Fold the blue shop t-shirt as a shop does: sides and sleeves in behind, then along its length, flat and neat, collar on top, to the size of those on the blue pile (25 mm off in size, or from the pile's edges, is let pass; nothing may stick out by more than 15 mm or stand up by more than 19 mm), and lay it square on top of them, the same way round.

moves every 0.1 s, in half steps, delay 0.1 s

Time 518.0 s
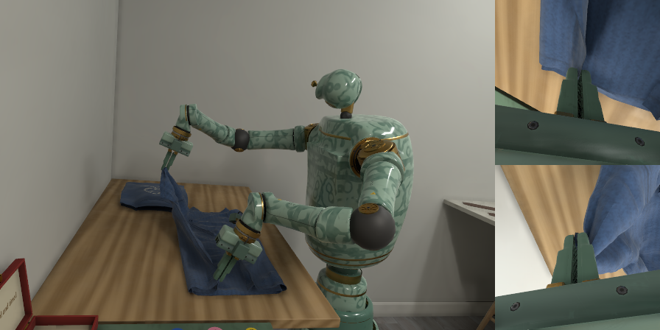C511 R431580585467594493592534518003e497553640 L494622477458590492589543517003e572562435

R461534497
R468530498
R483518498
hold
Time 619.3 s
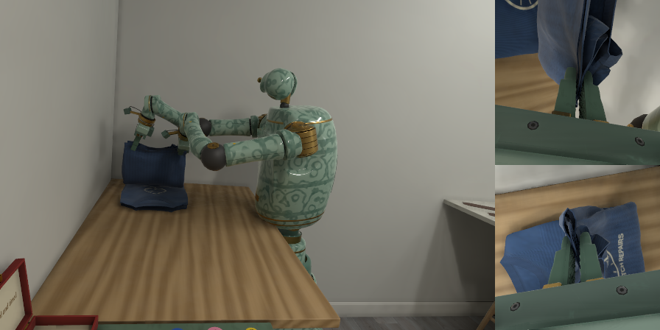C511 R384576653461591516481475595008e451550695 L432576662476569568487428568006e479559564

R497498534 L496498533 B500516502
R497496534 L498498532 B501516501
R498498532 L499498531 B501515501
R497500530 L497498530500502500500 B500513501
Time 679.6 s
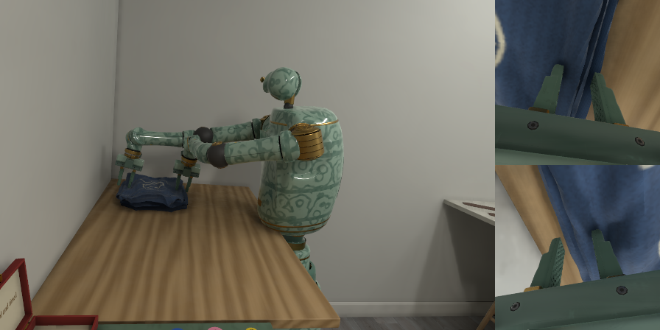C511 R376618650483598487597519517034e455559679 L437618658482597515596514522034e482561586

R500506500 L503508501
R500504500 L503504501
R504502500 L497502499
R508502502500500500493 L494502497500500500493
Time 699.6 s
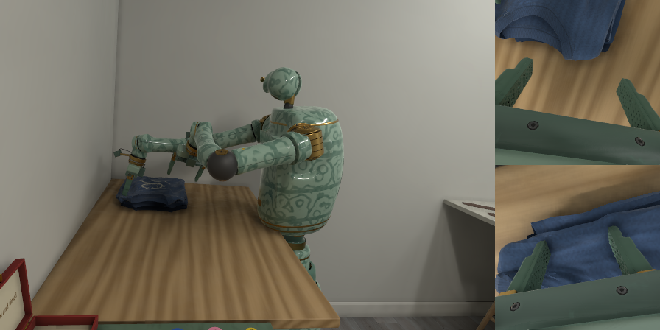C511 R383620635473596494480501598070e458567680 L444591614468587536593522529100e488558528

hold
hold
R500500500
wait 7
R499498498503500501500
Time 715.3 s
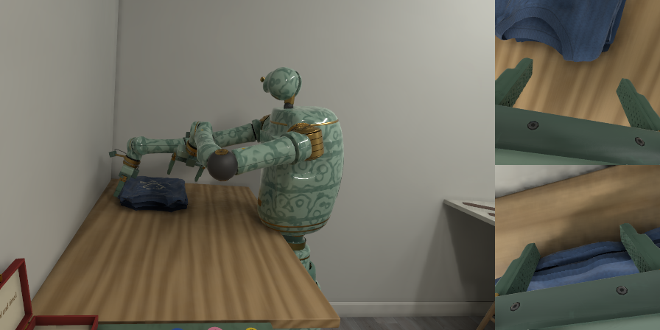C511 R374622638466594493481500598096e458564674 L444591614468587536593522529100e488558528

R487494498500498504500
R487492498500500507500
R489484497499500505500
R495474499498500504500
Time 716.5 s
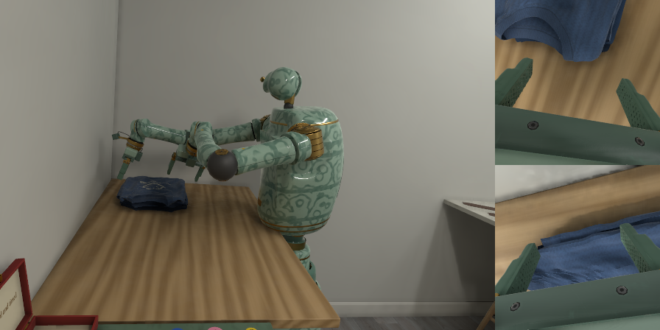C511 R377603639467594493480500598096e456561681 L444591614468587536593522529100e488558528

R518476503
R507492500501500497500
hold
hold
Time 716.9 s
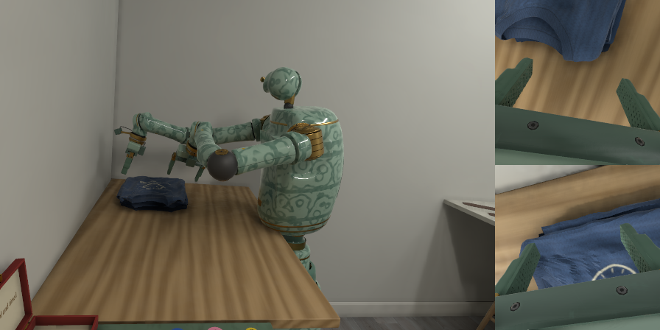C511 R381597640471596494480500598096e456560683 L444591614468587536593522529100e488558528

R502510520500500500484
R503522540
R501532557
R500534564
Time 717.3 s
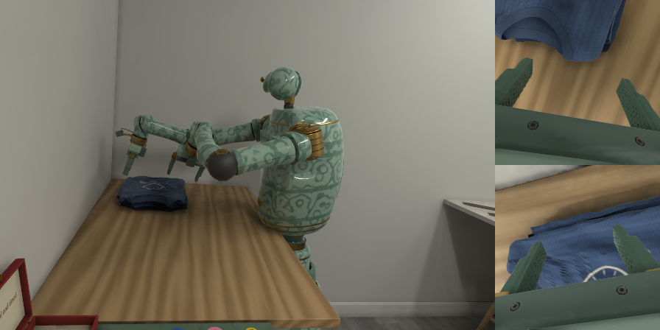C511 R381601645471596494480500598080e456562686 L444591614468587536593522529100e488558528

R500538567501500497500
R497538567
R497532559
R498528548
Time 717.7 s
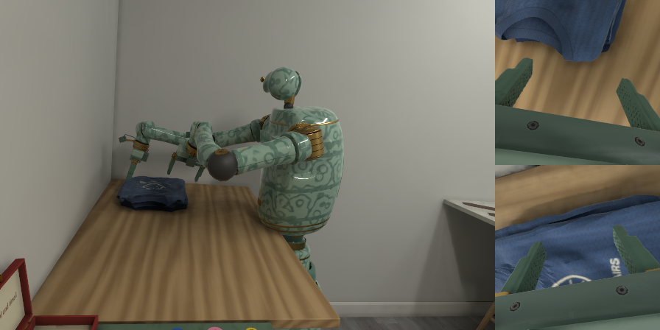C511 R380608658472596494480500598080e458567695 L444591614468587536593522529100e488558528

R499528531
R500530516
R501526506
R501522502
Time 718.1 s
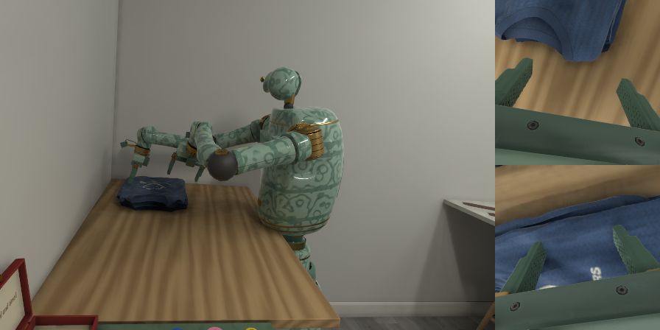C511 R379615665472596494480500598080e460569699 L444591614468587536593522529100e488558528

R500518500
R500512500
R497506499
R495502499
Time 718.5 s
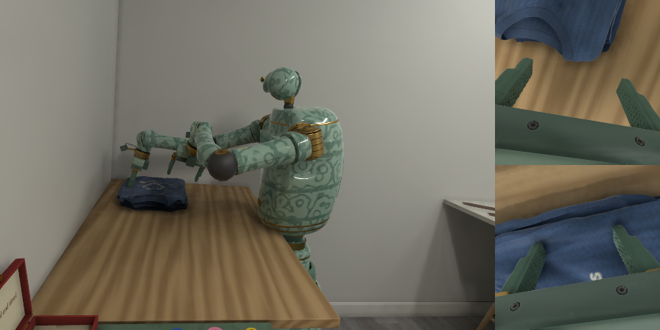C511 R379619665472596495480500598080e461571698 L444591614468587536593522529100e488558528

R489500497
R489500497
R492498498
R492496498
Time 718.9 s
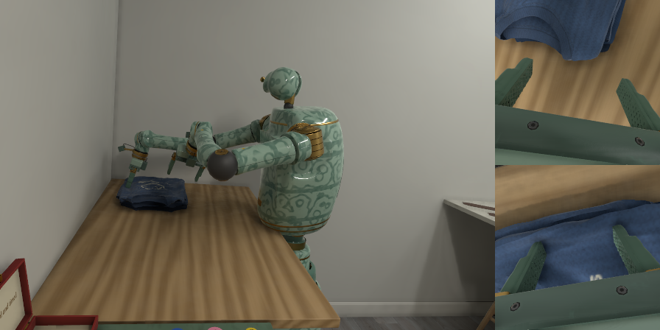C511 R377619665473596495480500598080e460569696 L444591614468587536593522529100e488558528

R492496498
R495496499
R497492499
R498486501
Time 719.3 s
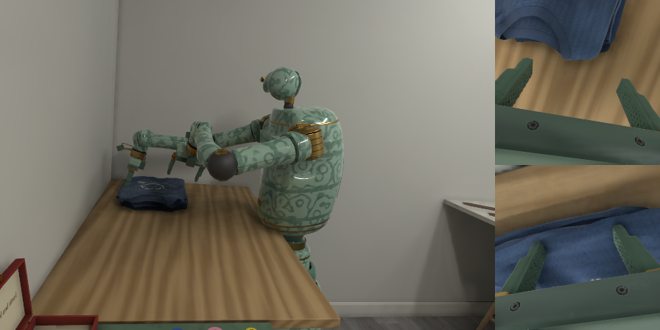C511 R376619664472596495480500598080e459568694 L444591614468587536593522529100e488558528

R500476500
R503468498500500500490
R511468482
R517472462e498496501
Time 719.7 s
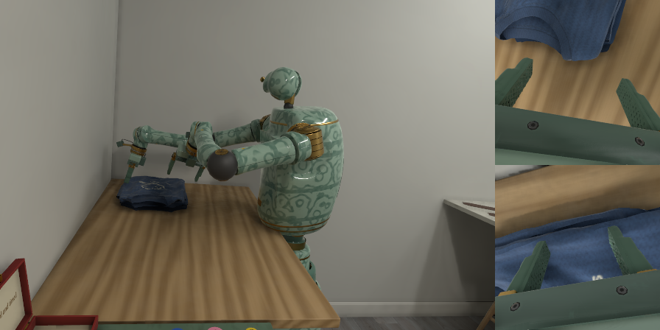C511 R376613664472596495480500598070e458566694 L444591614468587536593522529100e488558528

R524478442
R527482431
R527494424
R526504425
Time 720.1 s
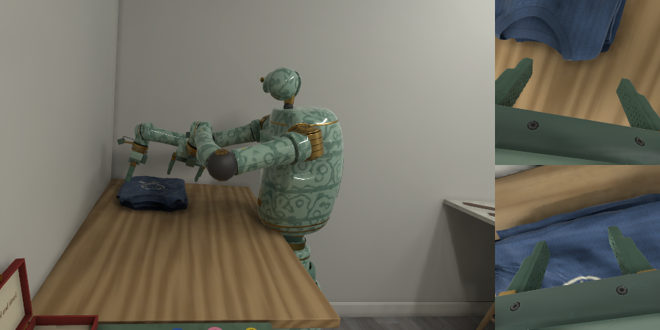C511 R381609651472596495480500598070e458566692 L444591614468587536593522529100e488558528

R522514434
R518516448
R511510471
hold
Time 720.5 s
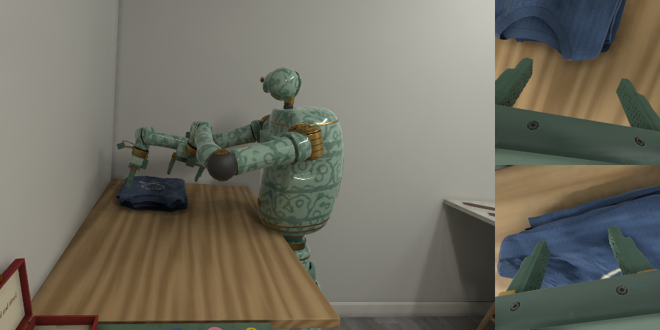C511 R385612638473596495480500598070e458568685 L444591614468587536593522529100e488558528

hold
hold
R502512496
R503524494499502503500
R504528495
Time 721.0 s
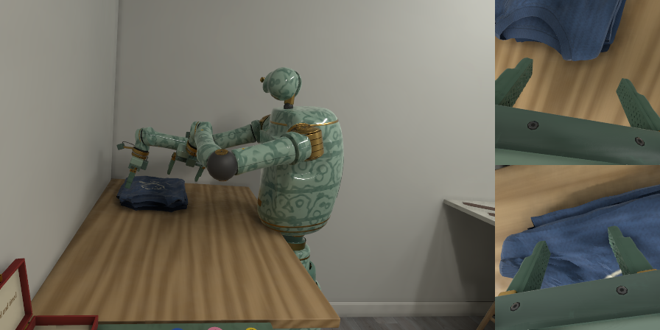C511 R385613637472596494480500598070e458569684 L444591614468587536593522529100e488558528

R502522499
R500518500
R497512499
R496506500
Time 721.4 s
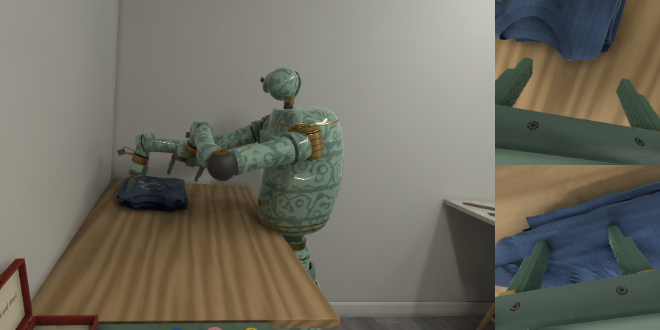C511 R385619637471596494481500598070e459571683 L444591614468587536593522529100e488558528

R493502500
R492500498
R490500499
R490498499
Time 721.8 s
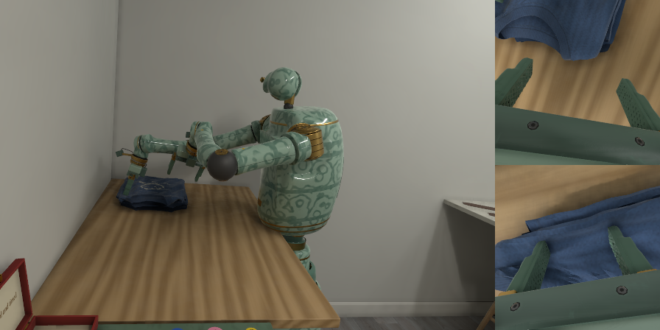C511 R384620637472596495481500598070e459570682 L444591614468587536593522529100e488558528

R492498498
R493498500
R495496499
R497492499
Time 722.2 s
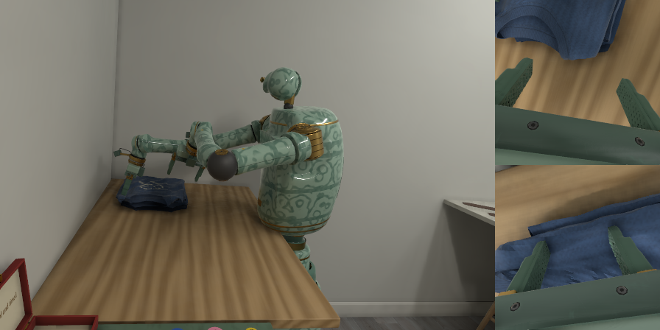C511 R382620636472596495481500598070e458568679 L444591614468587536593522529100e488558528

R499486498
R500474500
R500462500
R500446500
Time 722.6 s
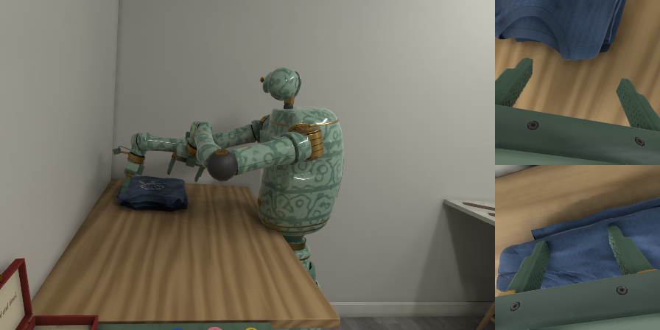C511 R381617636471596495481500598070e458567679 L444591614468587536593522529100e488558528

R501436502500500500530
R500436512
R499438526
R500436539
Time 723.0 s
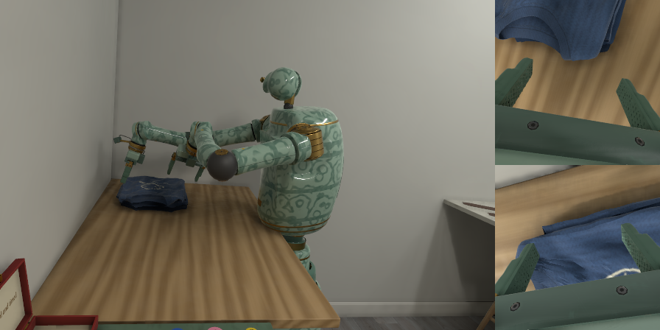C511 R381604637471596494481500598100e456563681 L444591614468587536593522529100e488558528

R499432547
R500440548
R503452545500500500500
R502472527
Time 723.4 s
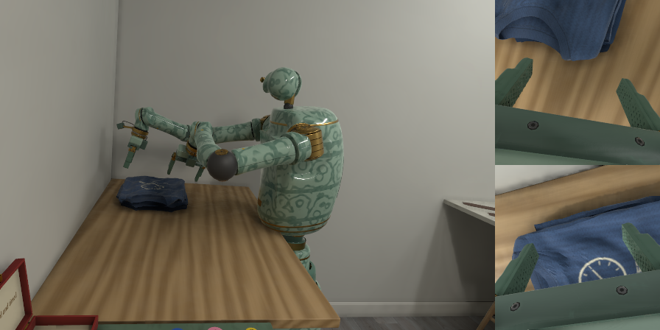C511 R381591646471596494481500598100e455559688 L444591614468587536593522529100e488558528

R502490508
R502498499500500500500
R502500499
R501500502
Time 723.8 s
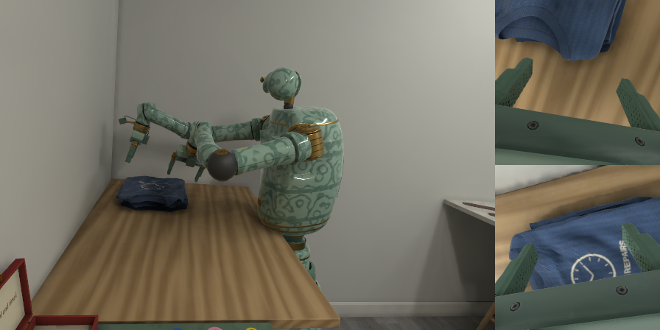C511 R381587650471595494481500598100e455558691 L444591614468587536593522529100e488558528

hold
B498503500
B494510500
B490517500
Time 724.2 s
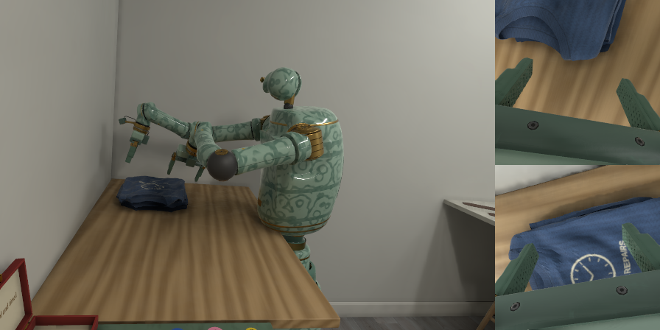C511 R381587650471596494481500598100e455558690 L445591614468588536593522529100e488558528

B486523500
B482529500
B478535500
B476539500
